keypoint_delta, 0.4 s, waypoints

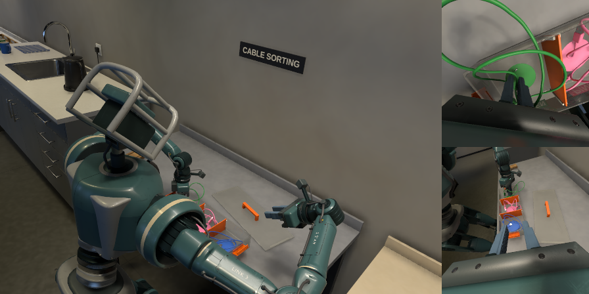R 212 670 815, -59 53 60, 71 -1 71, 30. L -102 885 1090, 3 99 -11, 17 -11 -98, 9. Base. Camera 917, 3 48 88, 100 -7 0

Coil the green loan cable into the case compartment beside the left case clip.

R500500500 L513355515501499495499501504 B500500500
